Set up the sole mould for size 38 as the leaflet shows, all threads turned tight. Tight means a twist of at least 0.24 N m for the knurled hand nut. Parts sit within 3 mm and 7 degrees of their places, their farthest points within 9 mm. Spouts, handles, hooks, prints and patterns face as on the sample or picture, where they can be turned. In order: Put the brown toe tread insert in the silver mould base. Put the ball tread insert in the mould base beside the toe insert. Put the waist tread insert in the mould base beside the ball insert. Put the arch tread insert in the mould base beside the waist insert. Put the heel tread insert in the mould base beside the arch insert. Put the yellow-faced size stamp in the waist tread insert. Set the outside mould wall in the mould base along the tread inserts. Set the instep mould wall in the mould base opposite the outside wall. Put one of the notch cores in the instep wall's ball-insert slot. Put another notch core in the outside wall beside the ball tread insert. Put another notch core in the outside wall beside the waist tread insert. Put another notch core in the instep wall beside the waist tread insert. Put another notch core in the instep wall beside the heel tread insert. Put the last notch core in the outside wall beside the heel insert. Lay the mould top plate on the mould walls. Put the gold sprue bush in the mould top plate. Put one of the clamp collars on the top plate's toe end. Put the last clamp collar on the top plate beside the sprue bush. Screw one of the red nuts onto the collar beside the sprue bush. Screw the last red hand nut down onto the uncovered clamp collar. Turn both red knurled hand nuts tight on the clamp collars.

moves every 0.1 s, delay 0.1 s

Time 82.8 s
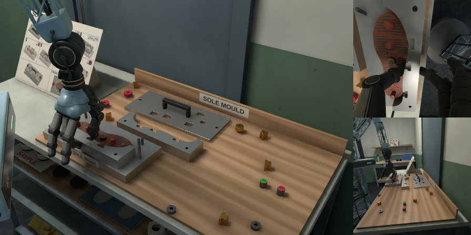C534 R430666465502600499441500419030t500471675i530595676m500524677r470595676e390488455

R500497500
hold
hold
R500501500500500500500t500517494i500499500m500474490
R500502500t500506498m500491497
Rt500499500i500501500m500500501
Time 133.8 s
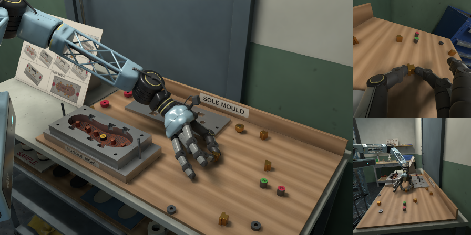C534 R524675459569551448449482416013t500479676i530595676m500515677r470595677e375583500

R499504499
R500503499
hold
hold
hold
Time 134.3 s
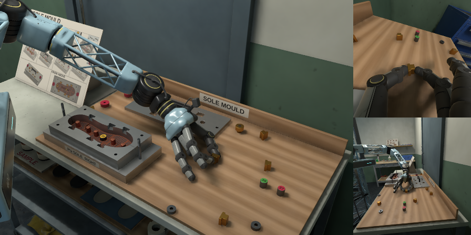C534 R524676459569551448449482416013t500479676i530595676m500515677r470595677e374586500

Rt500507498m500491497
R500499500t500501500m500499500
Rt500499500m500501500
R500500500
Rt500499499m500500499
Rm500500499
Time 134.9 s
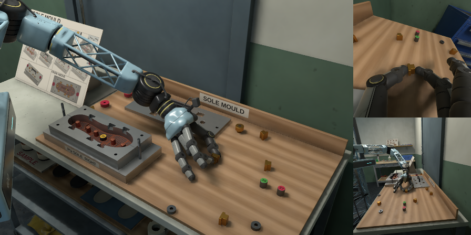C534 R524676459569551448449482416017t500477676i530595676m500517678r470595677e374586500

Rt500495500i500502499m500505500r500502499
R500498499t500490500i500515492m500512500r500516491
R500492499i500517491m500512501r500519489
R500485500501500501500t500495500i500516490m500508501r500519488
R501482500504500505500i500515489r500515489e495494500
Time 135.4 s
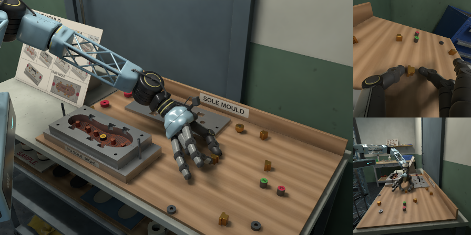C534 R524674459569551448450482416036t500469676i530609669m500528678r470610668e374585500

R502483498507499509500i500513490r500511491e507474499
R502489498510499513500r500507494e525449498
R503494498511499515500r500504497e539432495
R503494498511498514500i500502498e544429490
R502496498511498514500e547433485
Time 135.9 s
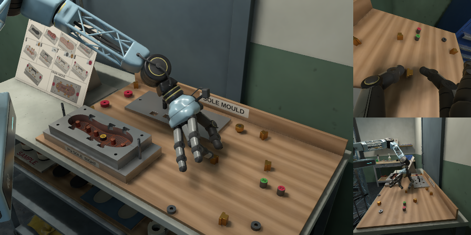C534 R525668458558569457454485413038t500468676i530623658m500530678r470625657e382566499

R502496498511498515500e550436480
R503496497511498517500e554439475
R503496497513498519500e560441469
R503496496514498521500e562447465
R504496496516498522500e561460465
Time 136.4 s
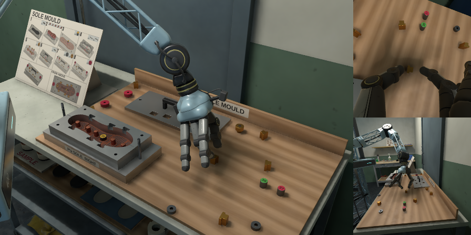C534 R525667458537589475461491409038t500468676i530624657m500530678r470624657e407535489

R504496496516498523500e558476469
R504496498515497522500e554485471
R504496497513497520500e551489472
R503497498509498513500e536493479
R501499498504500506500
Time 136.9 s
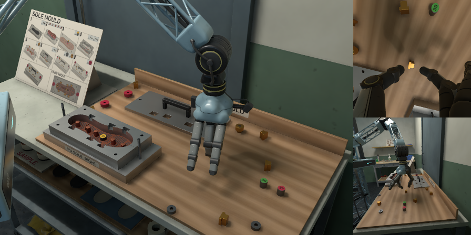C534 R526665457506600497466499406038t500468676i530625657m500530678r470624657e434522474

hold
R499501501500500501500
hold
Rt500501500m500499500
R499501500500504500500t500504500m500495500
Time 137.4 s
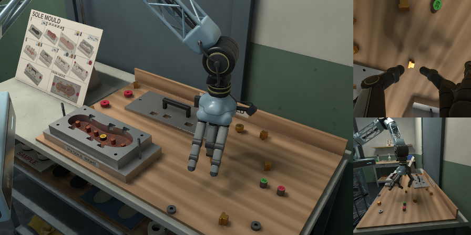C534 R527665457500600501466501406038t500468676i530625657m500530678r470624657e439522472

R499503501500508500500t500505500
R500507501500509500500m500495500
R500511501499508500500t500501500m500498500
R500514500499505500500t500504499i500498502m500492498r500499501
R500516501500502500500t500502500i500501500m500499500r500500499
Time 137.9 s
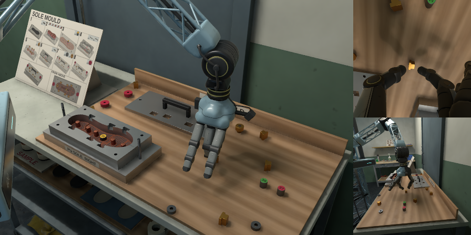C534 R526669457500600500455500411028t500473676i530624657m500524678r470624657e439524473

R500514500t500503500i500499501m500496499r500499500
R500511499t500501501i500501500m500503501r500502498
R500505500m500502501r500503497
R500502500r500503497
Rm500501500r500505496
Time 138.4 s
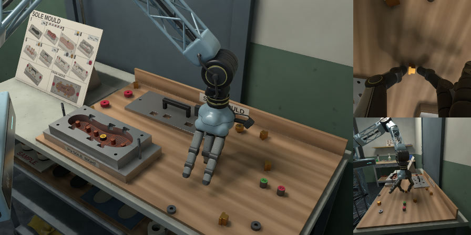C534 R526674457500600500454500411024t500475676i530625657m500522678r470621661e441528474

Rr500503497
Rt500502500m500498500r500505496
Rt500505500m500495500
R500499500t500506500
Rt500506500m500495500
R500500500t500506500m500495500
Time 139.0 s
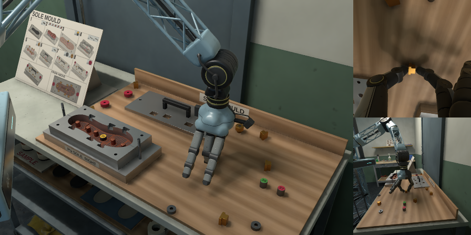C534 R526674457500600500454500411017t500478676i530624658m500519678r470622659e441528474

Rt500503499m500496499
Rt500507497i500498501m500488495r500499501
Rt500511495i500494505m500481492r500495504
Rt500513494i500491507m500479491r500492507
Rt500514494i500493505m500479491r500492507
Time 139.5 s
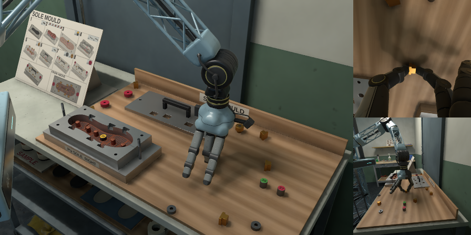C534 R526674457500600500454500411013t500481676i530619662m500517678r470621661e441528474

Ri500495503r500492506
Rt500513495i500499501m500478491r500493505
Ri500501499
hold
R500492499
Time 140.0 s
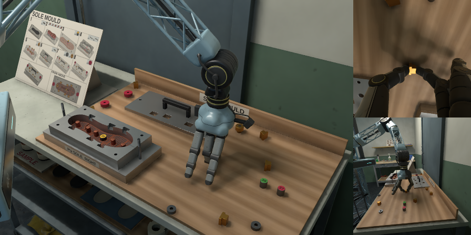C534 R526674457500600500454500411012t500482676i530606672m500517678r470608670e441528474

R500483500
R498469501e486484497
R495460501e480478496
R487454504500501500500e472472495
R477454506500502500500e465469494
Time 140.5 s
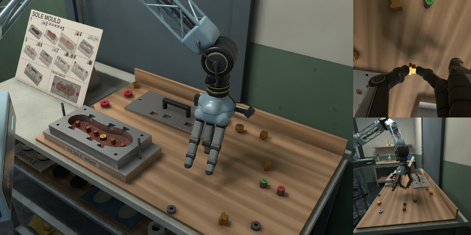C534 R526663458500600500455500411012t500482676i530603674m500517678r470606672e436522473

R463462511500502500500e457470495
R452474514500503501500e452474497
R444487517499503501500
R440497518499504501500
R439502518500504500500
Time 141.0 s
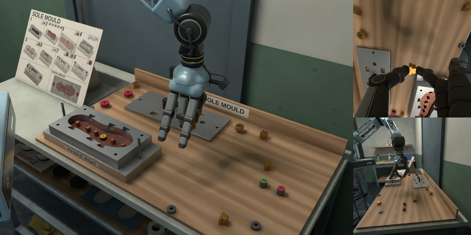C534 R506647463501600501450501413012t500482676i530603674m500517678r470606672e414507470

R439504517500504500500
R440504517500503500500e452491497
R441505517499503501500e452495498
R445509516500503501500e458498498
R451514514500503501500e466500499
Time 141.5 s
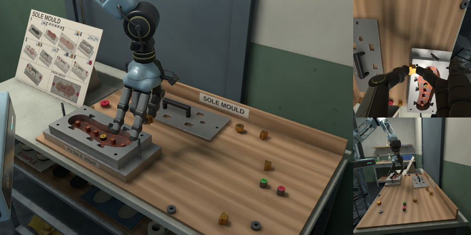C534 R475649472501600501445501417012t500482676i530603674m500517678r470606672e389501469

R465517510
R480518506500501500500
R492513502500501500500
R498506500
hold
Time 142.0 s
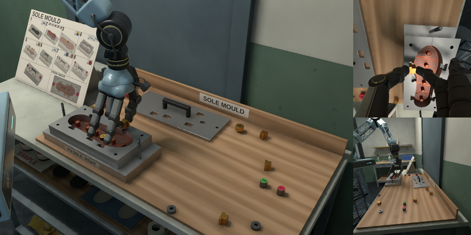C534 R459656477501600500442501418012t500482676i530603674m500517678r470606672e379503470

hold
R501500500499499501500
R501501501498498502500
R501502501498498502500
R501502501
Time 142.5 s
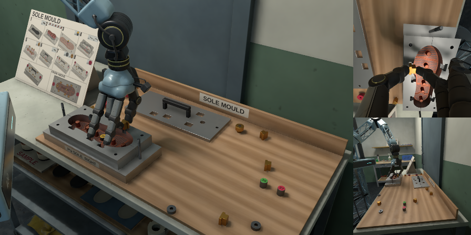C534 R459657477500600499442500418012t500482676i530603674m500517678r470606672e379504471

R500502500
R500503500
R500503499
R500503499
R500504499
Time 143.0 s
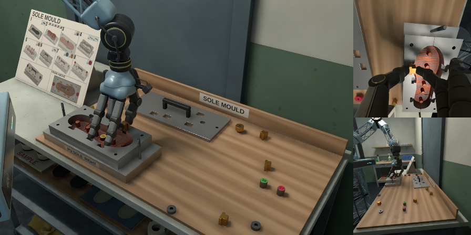C534 R459659478499600498444498417012t500482676i530603674m500517678r470606672e380505472

R500505500
hold
R500501500
hold
hold
R500502500t500506498i500503498m500488496r500501499
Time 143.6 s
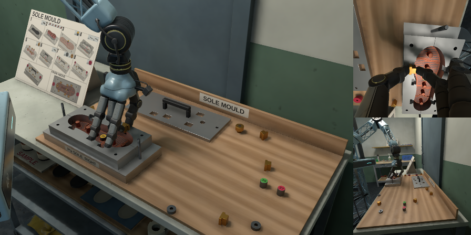C534 R459660477499600498444498417012t500482675i530603674m500517678r470606672e381506473

Rt500499500i500501500m500499500r500501500
Rm500501500r500501500
hold
Rt500498500m500499499
Rt500497500m500499499r500501499
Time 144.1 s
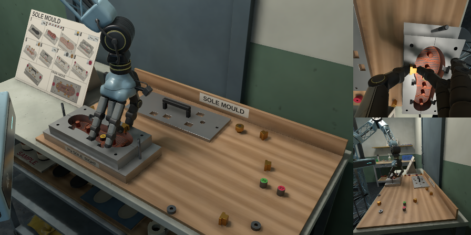C534 R459660478499600498444498417015t500482675i530603674m500521679r470606671e381506473

Rt500492501i500505497m500503499r500505497
R500499500t500487501i500513491m500507499r500512492
R500491500t500482501i500511492m500510499r500510493
R500482499t500486501i500513490m500507500r500513490
R504472494500497500500t500495500i500511491m500503500
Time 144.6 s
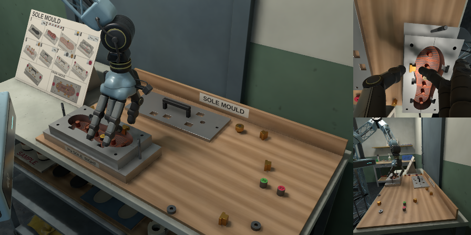C534 R459658478499600498444498417036t500469676i530611668m500528678r470612667e381505472

R510467488500493500500t500501500r500507494e498480481
R522472476500485500500r500505496e513479481
R531483466500479500500i500505496r500505496e530481483
R537496460500476500500e544485486
R536504459500475500500i500505496r500505496e548490488
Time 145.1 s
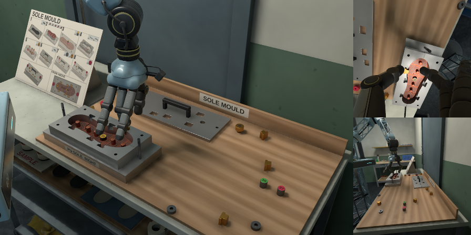C534 R467646469500600498460498408039t500467676i530619662m500530678r470620662e385495463

R534507460500476500500i500504496e549494489
R533508462500477500500e548496488
R533509463501477500500e547498487
R533509463501477500500r500501499e546499486
R533509463500477500500e546500484
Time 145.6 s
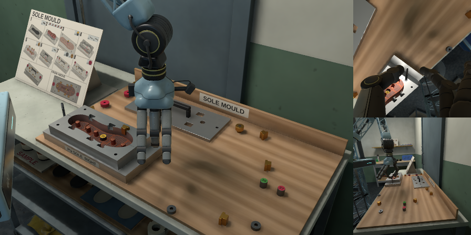C534 R487650447500600499507499400039t500468676i530624657m500530678r470624657e410492457

R533509463500478499500e545500482
R533509463500478500500
R533508463500477500500
R534509463500477500500
R533509462501477500500
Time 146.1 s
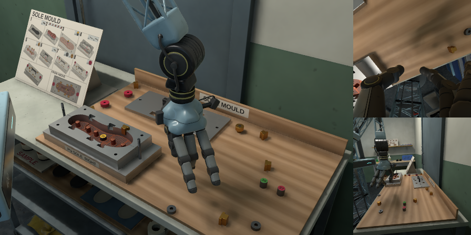C534 R504655428500600499546499411039t500468676i530624657m500530678r470625657e434493447

R534509461501476500500
R535510461500476499500
R535511462500477499500e538510474
R533513463500478500500e537512474
R527514468500481500500e533513476
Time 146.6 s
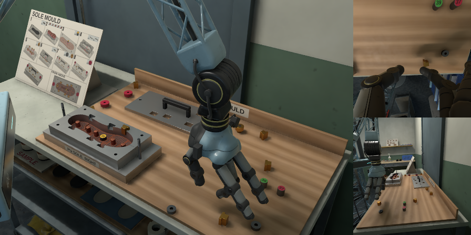C534 R520659410500600499576500435039t500468676i530624657m500530678r470625657e456496433

R519514478501487500500e525511482
R510510489501493499500
R504505496500497499500
hold
hold
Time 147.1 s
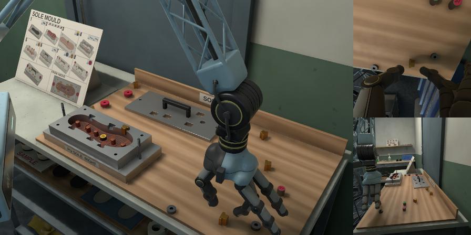C534 R529665400500600500588500453039t500468676i530625657m500530678r470625657e467501425

hold
R500507500t500503500m500497500
R500514500t500504500m500496500
R500518500t500504500m500496500
R500517500t500504500m500496500
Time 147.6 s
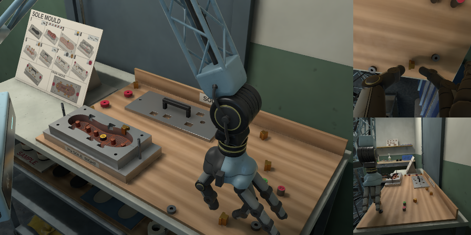C534 R529668400500600500588500452035t500470676i530625657m500528678r470625657e469503425

R499513500t500501500m500499500
R499509500t500505499i500497503m500492498r500497503
R500504500t500502500i500501500m500498500r500499500
R500501500t500503499i500499501m500496499r500499501
R500500500t500507498i500496504m500490497r500497503
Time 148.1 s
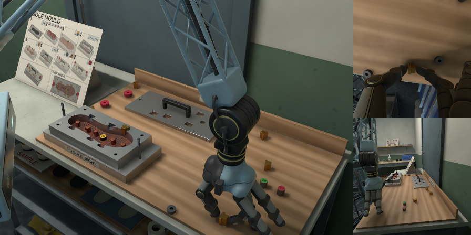C534 R529674400500600500588500452024t500475675i530625657m500521677r470622659e473506425

Rt500500501i500500499m500500501r500503497
Rt500502500i500501499m500497500r500501499
Rt500506498i500497502m500492497r500498502
R500499500t500513496i500492506m500482493r500492506
hold
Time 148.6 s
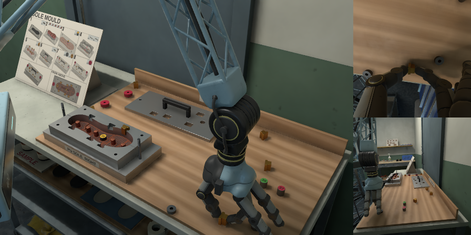C534 R529674400500600500588500452014t500478674i530620661m500516676r470621660e473506425

R500500500i500492506r500492506
Ri500492505r500492505
Ri500492505m500484494r500492505
Ri500492505r500492505
Ri500492505r500492505
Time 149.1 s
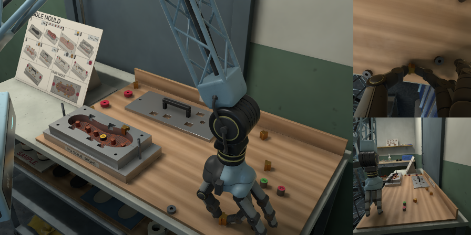C534 R529674400500600500588500452013t500480675i530608669m500515676r470608669e473506425

Rt500511496i500492505r500492505
Ri500491504r500493504
hold
hold
R500491500
